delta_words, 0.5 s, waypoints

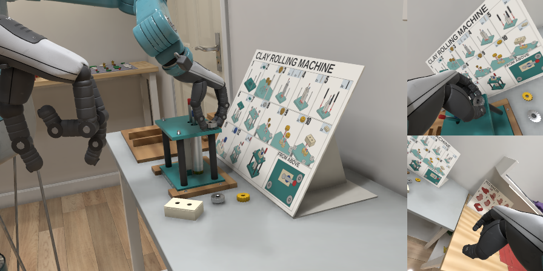R -147 130 397, 0 100 0, 100 0 7, 24, tips 15 19 125, 15 74 125, 6 43 74. L -4 244 897, 0 100 0, -78 0 -63, 22, tips 15 -28 124, 24 -64 126, 6 -65 125. Base. Camera 393, -2 29 96, 100 8 0

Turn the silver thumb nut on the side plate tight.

R right 0 open 1t500500500m500501500 L left 1 cw 8 close 17t502479494i498512497m499509497 B500500500
